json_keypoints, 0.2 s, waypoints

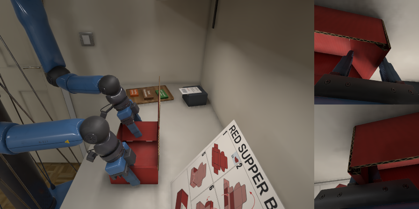R 549 -159 24, 41 3 -91, -8 100 0, 13. L 522 58 56, 43 3 -90, -9 100 -1, 65. Base. Camera 657 -509 518, -9 86 -51, 100 10 -1
{"right": {"points": [499.1, -163.2, 133.0, 550.1, -175.7, 23.8, 547.3, -142.3, 23.8]}, "left": {"points": [470.1, 54.2, 164.4, 518.0, 100.2, 55.9, 525.2, 15.8, 56.3]}, "base": [0.0, 0.0, 0.000]}

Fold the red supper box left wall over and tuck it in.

{"right": {"points": [498.0, -163.2, 128.0, 550.1, -172.8, 19.3, 547.4, -142.6, 19.5]}, "left": {"points": [478.1, 65.5, 142.5, 527.4, 91.8, 33.8, 531.4, 45.4, 34.4]}, "base": [0.0, 0.0, -0.001]}
